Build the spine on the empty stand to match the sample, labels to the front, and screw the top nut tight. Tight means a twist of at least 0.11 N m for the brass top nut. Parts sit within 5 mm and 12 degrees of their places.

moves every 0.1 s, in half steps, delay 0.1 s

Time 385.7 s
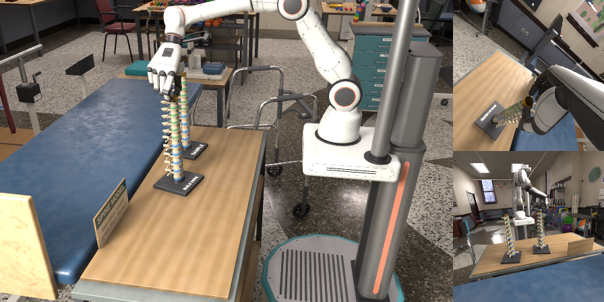C528 R452628596498600501483500401021t524537655i524596656m508562605r486557594l470555585e556547606

R502498501498446496500t501511499i501490500
R503500500501468496500t501504500i501495500
Rt500501500i500495500
R503498500500496497500t500496499i500498499
Rt500501498i501495497m500500497r500501497l500501497
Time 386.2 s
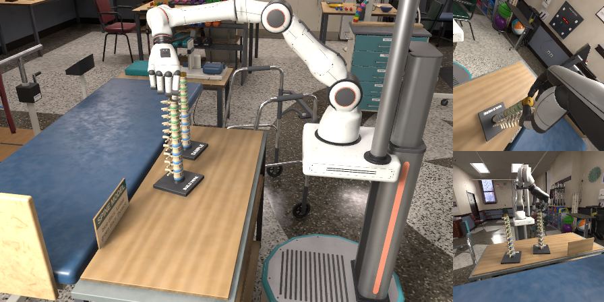C528 R452628596500600500519500402012t524542654i525588657m508562605r486557594l470555585e543558607

Rt501508497i502490496m501500495r500500496l501501496
Rt501510497i502489496r500500496
Rm500500495r500500496l501501496
Rt500509497i501490496m500500496r500500496
Rt501509497m500500496r500500496l501501497
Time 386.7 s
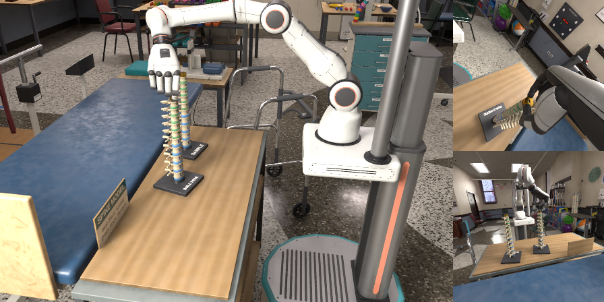C528 R452629596500600500519500402009t524544653i525586656m509562597r486557588l470557579e543559607

Rm500500496r500501496l500501497
Rm500500496r500501496l500501497
Rm500500496r499501496l500501497
Rm500501496r499501496l500501497
R503498502500504500500t501511496i502488495
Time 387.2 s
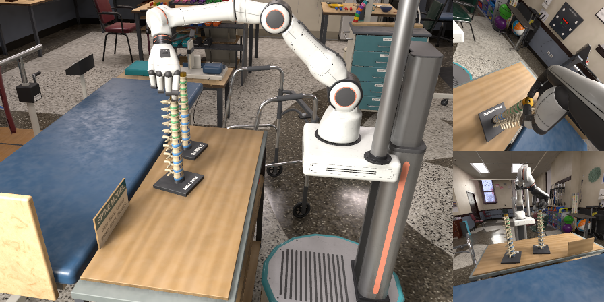C528 R452628596500600500519500402009t524544654i525586656m509562591r486558582l469559574e543559608

R503500502500512500500i502487494m500502498r500502498l500501498
R502500504500526500500
R502500504500542500500t502511496r500502499
R502500504499556502500
R502500504499570502500
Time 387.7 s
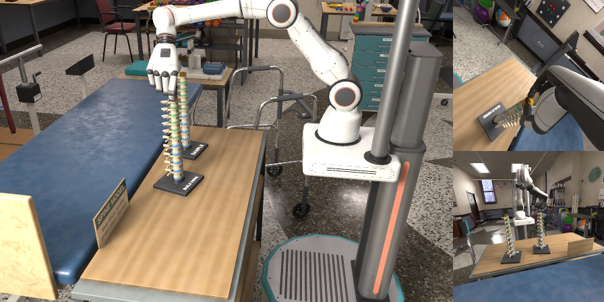C528 R452628596501600500489501401009t524544654i525586656m509564589r486560579l469560572e551551607

R502500504499582502500
R504500505499588502500
R504502505499588502500
R505502504500582503500
R506502505500572503500
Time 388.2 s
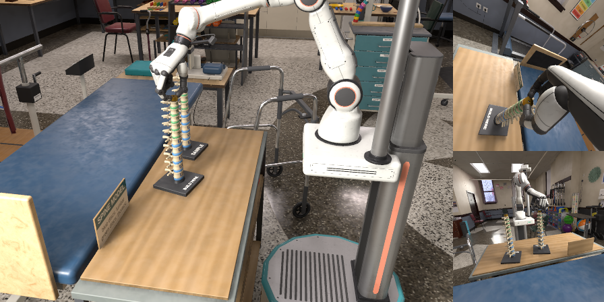C528 R452628596501600499423501437009t524544654i525586656m509564589r486561579l469560572e572538602

R505502504502564501500
R505502504502558501500
R508502503502552501500
R506502502502548501500
R506502502502544501500
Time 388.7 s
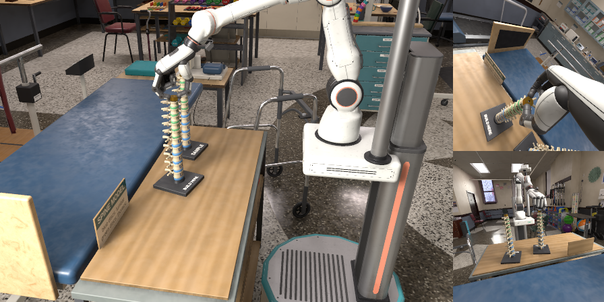C528 R452628597501600499401501485009t525544654i525586656m509564589r486561579l469560572e583534598

R506502502502542501500
R506502502500542500500
R506504502501542498500
R507504500501544498500
R507504500501548498500
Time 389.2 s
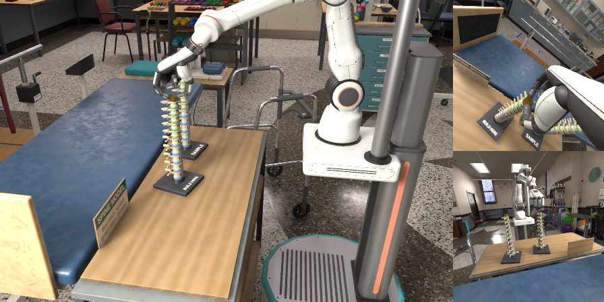C528 R452628597500600499403500525009t525544654i525586656m509564589r486561579l469560572e585534595

R507504500501556498500
R507504500501564498500
R507504500501576498500
R507504500502586497500
R507504500502590497500
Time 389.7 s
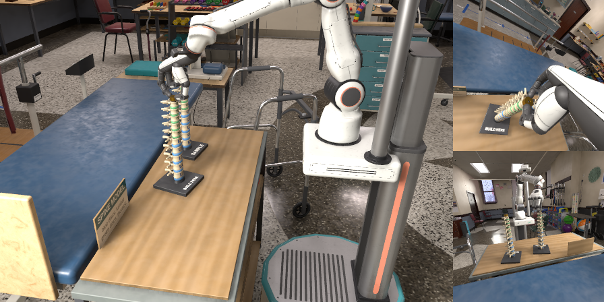C528 R452628597499600499432500573009t525544654i525586656m509564589r486561579l469560572e580535592

R507502500502590497500
R506502499502590497500
R506502499501590496500
R506502499501586496500
R504502498501582496500
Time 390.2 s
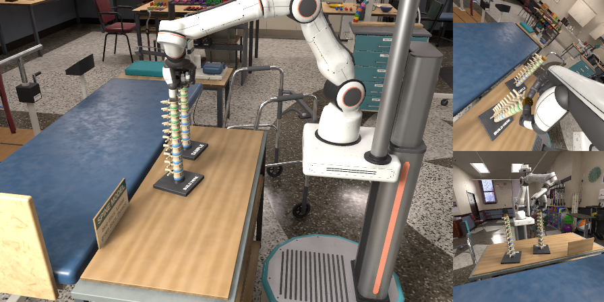C528 R453628597499600500508500600010t525544654i525585656m509564589r486561579l469560572e559545585

R504500498500572497500
R503500500500560497500t501510496i502490495
R503500500500544497500t500504498i501496498
R503502500498530499500t500499500i500501500
R503500500500516500500
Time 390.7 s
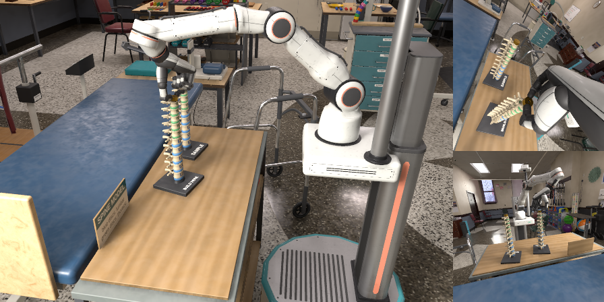C528 R453628596499600500562500579011t524543654i525586656m509564589r486561579l469560572e540562584

Rt501498500i500501500
Rt501498500i500502500
R504500501498500499500t500495500i499505499m500500501r500500501l500500501
Rt499494500i498509499m500499507r500496504l500499502
Rt499497500i499507500m500499508r500497509l501497507
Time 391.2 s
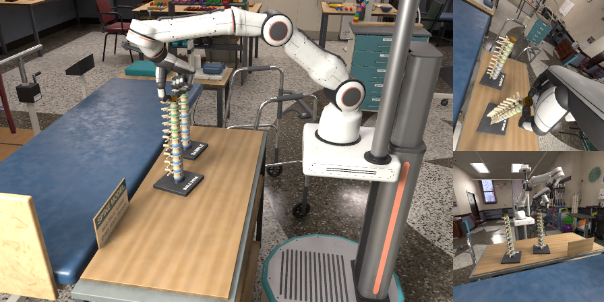C528 R453628596500600500564500577019t525538654i524593656m509564591r486559581l469559573e539563584

Rm500500508r500499506l501498504
Rm500500508r500500504l501498507
R503498502500488500500m500499507r500500503l501499506
R503498502500474500500m500499505l501499506
R503498502499456502500r500500503
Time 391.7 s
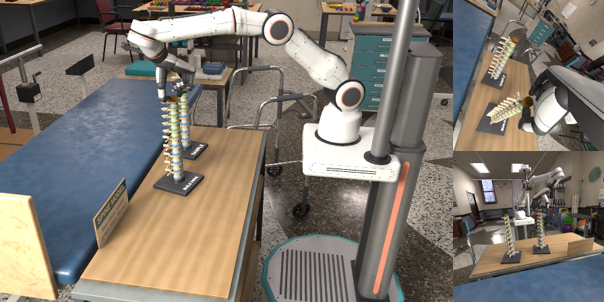C528 R453628596501600500556500583021t524537654i524596656m509562604r486557590l470556583e541560584

R503498502500438503500r500500503
R505496504500426503500m500500501r500500503
R503496502500418503500
R502498504499414502500
R502498504498412503500
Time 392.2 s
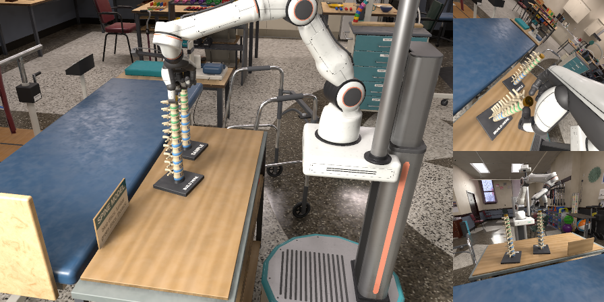C528 R453629596501600500498500600021t524537654i524596656m509562605r486557593l470556585e556547585

R502496504499410504500
R503496502499412504500
R502496501499414504500
R502496504499420504500
R502496504499428504500
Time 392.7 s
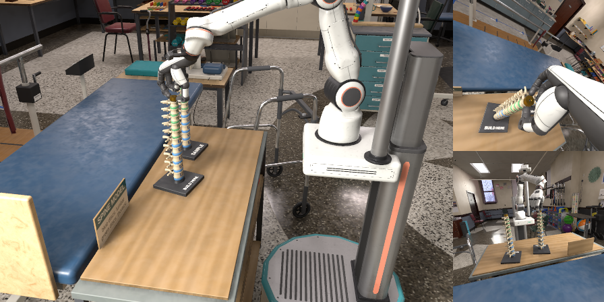C528 R453629597502600501421501561021t524537654i524596656m509562605r486557593l470556585e580535592

R502496504496436505500
R500496503498444503500
R500494503498450503500
R500496503498456503500
R501496506498458503500
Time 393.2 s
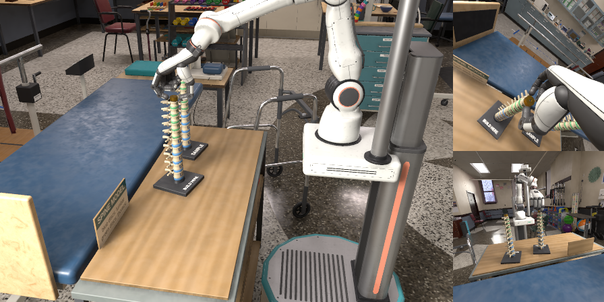C528 R453629596501600501401501517021t524537654i524596656m509562605r486557593l470556585e585534595

R499498504499458502500
R500496503499458502500
R502496501499456502500
R500498503497454500500
R500498503497450500500
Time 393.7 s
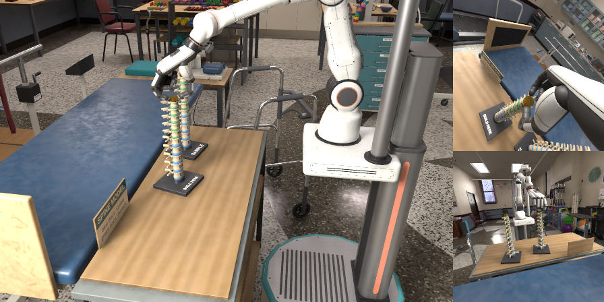C528 R453629597500600501403501477021t524537654i524596656m509562605r486557593l470556585e583534598

R499496502497446500500
R500496500497442500500
R500498500497434500500
R500498500499424502500
R500498500498418499500
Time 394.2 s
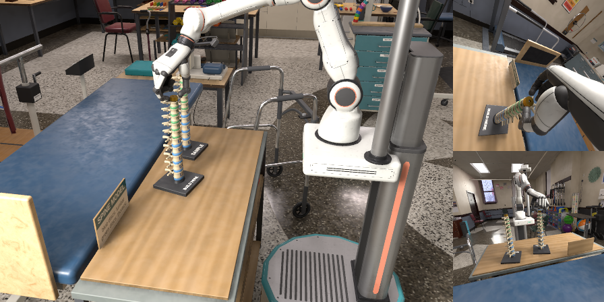C528 R452629596499600501436500424021t524537654i524596656m509562605r486557593l470556585e569540603

R503498500498414499500
R502500501498412499500
R502498501500414497500
R503498500498430496500t500506501i500494501
R503500500498450496500t501507501i501493501
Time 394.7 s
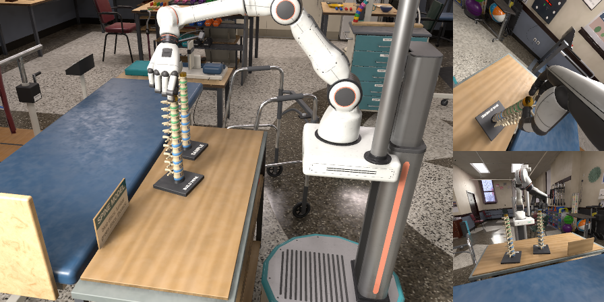C528 R452629596498600500506500400019t524538654i524595656m509562605r486557593l470556585e547554608

R503500500501472496500t501504500i501495500
Rt500501500i501494500
Ri501494500
Rt499496500
Rt500501499i500497498
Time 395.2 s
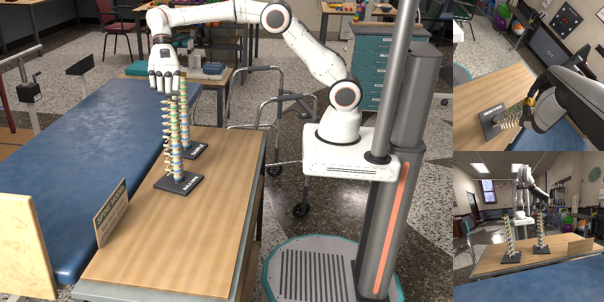C528 R452629596500600500518500402011t524542655i525587658m509562605r486557593l470556585e543558607

Rt501507497i501493496m500500496r500500497l500500497
Rt501512496i502489494m500499495r500500496l501500496
Rt501511496i502488494r500500496
Rt501512496i502487494m500500495r500500496l501501496
Rm500500495r499500496
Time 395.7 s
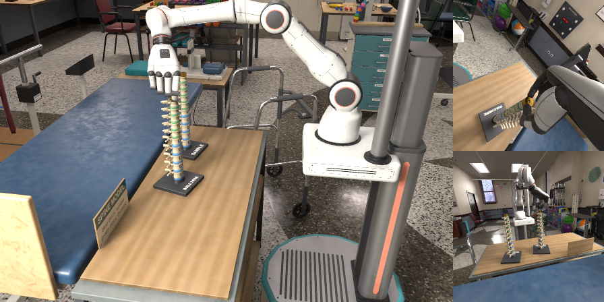C528 R452629596500600500518500402008t524544654i525586656m509561600r486557588l471556580e543559607

Rm500500496r499501496l500501497
Rm500500496r500501496l500501497
Rm500500496r500501496l500501497
R503498502499504502500m500500496r500501496l500501497
R503498502499514502500m500501496l500501497
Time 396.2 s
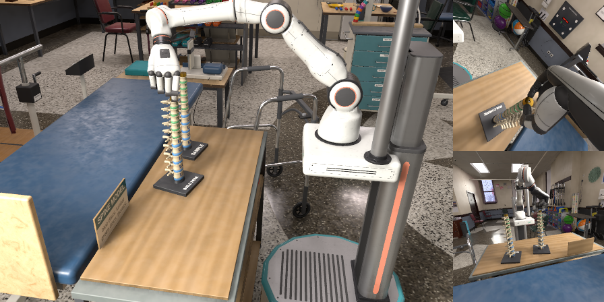C528 R452629596500600500517500401008t524544654i525586656m509562592r486558582l469558575e543558607

R503498502498526499500r499502498
R502498504498540499500
R502498504500550500500m500502499r499502499l500501499
R502498504499554502500
R502498504499556502500
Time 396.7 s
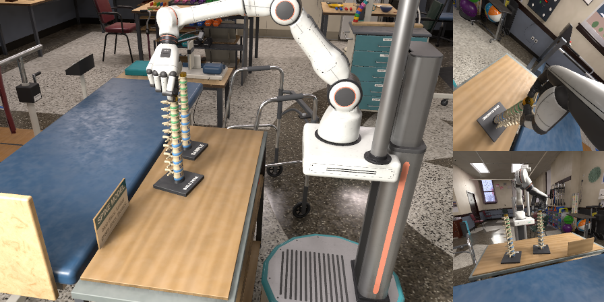C528 R452629596501600500480500402009t524544654i525586656m509564589r485560580l469560572e553549607

R505498504500556503500
R505498504500556503500
R505498504499556502500
R505500504499556502500
R505500504502556501500
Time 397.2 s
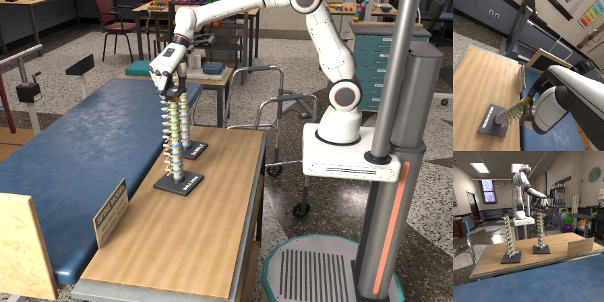C528 R452629596501600499434500425009t524544654i525586656m509564589r485561580l469560572e568540603

R505500504502556501500
R505500504500556503500
R505500504500556503500
R505500504502554501500
R505500504503552500500
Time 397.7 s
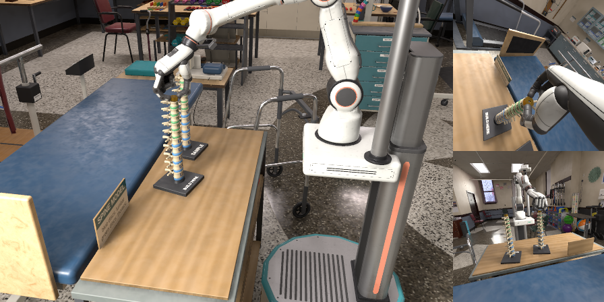C528 R452629596500600499407500463009t523545654i525586656m509564589r485561580l469560572e579536600

R505500504501548498500
R505500504500544500500
R506502505502544501500
R507502500503542500500t505512496r500501499
R507502500501544498500
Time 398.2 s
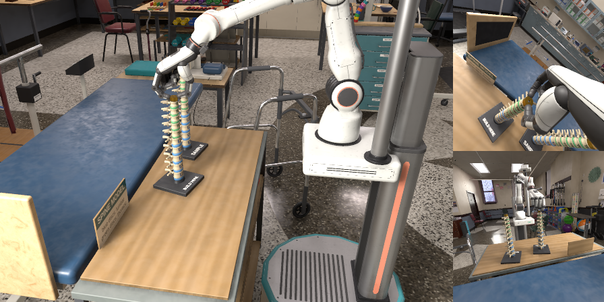C528 R452629597500600499400500508010t519544654i525586657m509564589r485561580l469560572e585534596

R507502500501546498500
R507502498501550498500
R506502495501554498500
R505502494503556500500t507511496
R503500492504558498500
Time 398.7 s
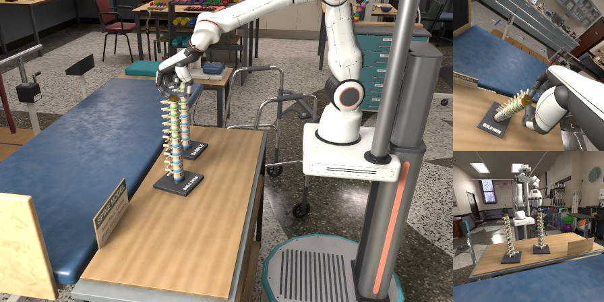C528 R453628598500600498412501548008t519545654i525585656m509564589r486561579l469560572e584534594

R503502492504556498500t509511496i502488495
R504502495502558497500
R505502496501558498500
R504502495501554498500
R499502494502552497500
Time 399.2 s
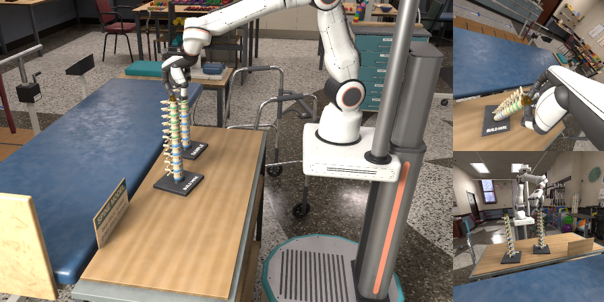C528 R454628597499600499452500588009t521544654i525584656m509564589r486561579l469560572e574538589

R496502495502544497500
R498502496502532497500
R497502498502518497500t510513495
R497502498501508498500
hold
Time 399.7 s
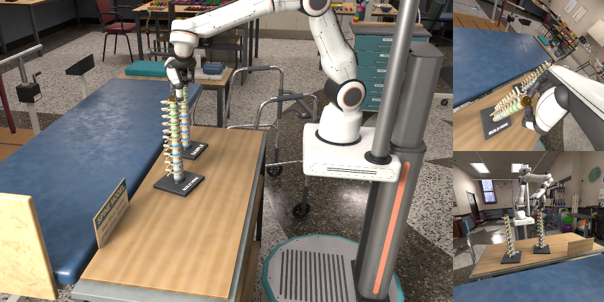C528 R454628597500600500475500597008t519544654i525584656m509564589r486561579l469560572e567541587

hold
R496502499501504498500
R496502499501508498500
R497502500501514498500
R498502499501518498500
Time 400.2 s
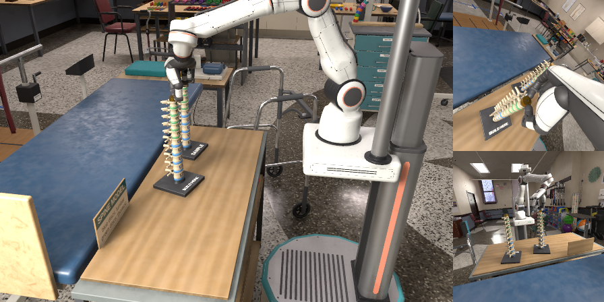C528 R454628597500600500479500598008t520545654i525584656m509564589r486561579l469560572e565542587

R497502498501522498500
R495502496501520498500
R497502498501516498500
R497502498
hold
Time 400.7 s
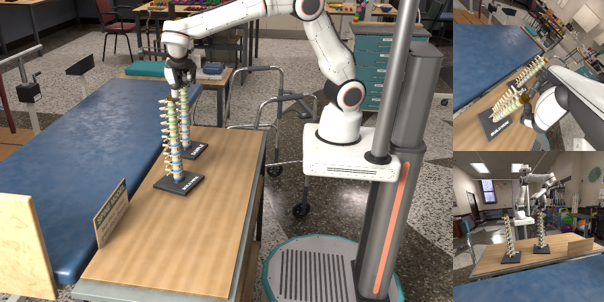C528 R454628597500600500494500600005t525548653i525584656m509564589r486561579l469560572e561544585

Rt505508497
hold
Rt503506498i501492497
Rt501502499i500497499
Rt500499500i500501500
hold
Rt501498500i500502500
hold
